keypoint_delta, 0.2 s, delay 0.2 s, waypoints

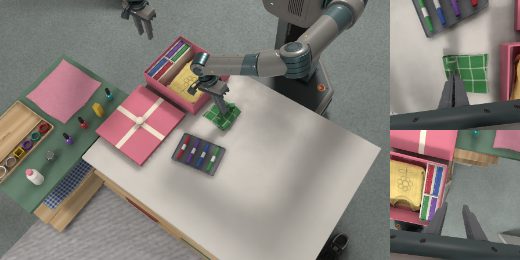R -317 1329 1144, 0 100 0, -82 0 57, 39. L -5 1466 838, 28 93 -23, -74 36 57, 3. Base. Camera 1527, -7 89 45, 100 8 0

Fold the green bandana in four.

R500500499500499500500500500 L481522517512495493504497499 B500500500
